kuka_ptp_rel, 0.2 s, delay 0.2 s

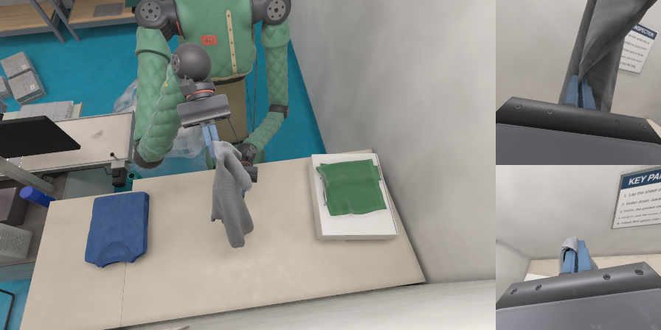R joints 66 13 -28 115 18 -109 32, 827 -82 811, 88 7 -47, 8 -100 0, 3. L joints 13 5 -31 114 -38 -26 43, 791 -36 426, 94 -26 23, -27 -96 0, 4. Torso joints 925. Base. Camera 1132 -51 1313, -46 6 -89, 19 98 -3

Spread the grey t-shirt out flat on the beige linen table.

R: GRIP(0.0)
L: GRIP(0.0)
SET_base({forward -0.1, left -0.4, turn_left 0.02})
